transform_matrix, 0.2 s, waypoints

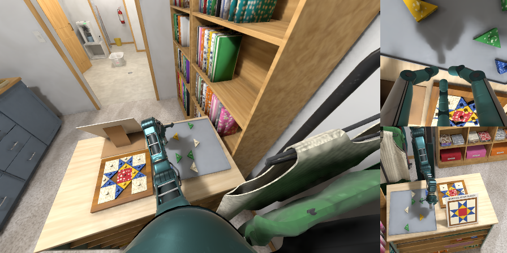R 600 176 915, -1 0 -100, -100 5 1, 24, tips 0 -20 153, 17 10 152, -17 10 153. Base. Camera 110 -1 1571, 69 -1 -72, -2 -100 0
matrix: -0.046 -0.999 -0.011 0.600 -0.999 0.045 0.004 0.176 -0.004 0.012 -1.000 0.915; gripper: 0.024; thumb: 0.000 -0.020 0.153; index: 0.017 0.010 0.152; middle: -0.017 0.010 0.153
base: 0.000 0.000 0.000

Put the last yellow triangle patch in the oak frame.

matrix: -0.050 -0.999 -0.001 0.648 -0.999 0.050 0.001 0.135 -0.001 0.001 -1.000 0.910; gripper: 0.023; thumb: 0.000 -0.021 0.153; middle: -0.018 0.010 0.153
